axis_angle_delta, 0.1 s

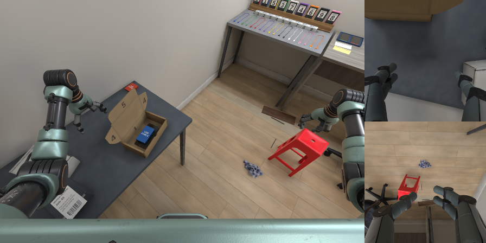R 536 -612 882, 14 -10 -98, 59 81 0, 32, tips 0 -25 145, 12 24 146, -12 23 147. L 548 411 929, 0 0 -100, -90 44 0, 115, tips 0 67 145, 12 -65 147, -12 -65 147. Base. Head 0 55. Camera 126 -1 1523, 57 0 -82, 0 -100 0

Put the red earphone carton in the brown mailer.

right position: 0.0 0.1 0.0; thumb: 0.0 0.0 0.0; index: 0.0 0.0 0.0; middle: 0.0 0.0 0.0
left position: 0.0 0.0 0.0; rotation: 0.80 -0.59 0.10 0.1; gripper: 11.6; thumb: 0.0 0.1 0.0; index: 0.0 0.0 0.0; middle: 0.0 0.0 0.0
base: 0.0 -0.2 0.5
head: 0.1 0.0
